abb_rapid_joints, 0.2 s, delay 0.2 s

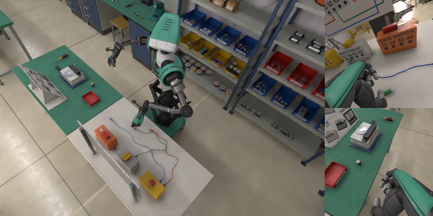R joints 32 58 -24 124 53 -95 111, 462 -236 225, 15 55 -82, 48 -77 -42, 15, tips 17 26 106, 17 68 108, 7 43 74, -10 40 66, -21 39 59. L joints -24 45 4 134 6 -78 83, 375 345 84, 20 -12 -97, -64 -77 -3, 15, tips 17 -26 106, 17 -68 107, 6 -43 74, -10 -40 66, -21 -39 60. Torso joints 318. Base. Camera 467 1247 1566, -20 -55 -81, -96 28 5
T_ROB_R: MoveAbsJ [32.1,57.7,-23.5,123.5,52.9,-95.2,110.7], vmax, fine, tool0;
T_ROB_R: g_MoveTo 14.6;
T_ROB_R: Set_thumb [17.3,26.0,106.3];
T_ROB_R: Set_index [17.1,68.0,107.5];
T_ROB_R: Set_middle [6.6,43.1,74.3];
T_ROB_R: Set_ring [-9.8,40.1,66.0];
T_ROB_R: Set_little [-21.5,38.9,59.4];
T_ROB_L: MoveAbsJ [-24.2,44.6,4.3,133.7,5.9,-77.8,82.6], vmax, fine, tool0;
T_ROB_L: g_MoveTo 14.9;
T_ROB_L: Set_thumb [17.1,-25.7,106.5];
T_ROB_L: Set_index [17.3,-67.8,107.5];
T_ROB_L: Set_middle [6.1,-43.3,73.8];
T_ROB_L: Set_ring [-9.9,-40.2,65.9];
T_ROB_L: Set_little [-21.0,-38.8,59.6];
Set_torso [318.1];
Set_base [0.0,0.0,0.0];

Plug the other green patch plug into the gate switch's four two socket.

T_ROB_R: MoveAbsJ [32.1,57.7,-23.5,123.6,52.9,-95.3,110.7], vmax, fine, tool0;
T_ROB_R: g_MoveTo 14.8;
T_ROB_R: Set_thumb [17.2,26.0,106.3];
T_ROB_R: Set_index [17.5,68.7,107.8];
T_ROB_R: Set_middle [6.6,43.1,74.5];
T_ROB_R: Set_ring [-9.9,40.0,66.0];
T_ROB_R: Set_little [-21.3,39.0,59.5];
T_ROB_L: MoveAbsJ [-20.3,44.1,-3.2,125.1,4.6,-76.8,81.6], vmax, fine, tool0;
T_ROB_L: Set_thumb [17.3,-26.2,105.9];
T_ROB_L: Set_index [17.4,-68.4,107.2];
T_ROB_L: Set_middle [6.1,-43.2,73.7];
T_ROB_L: Set_ring [-9.9,-40.4,66.6];
T_ROB_L: Set_little [-20.6,-38.6,59.5];
Set_base [0.0,0.1,0.0];
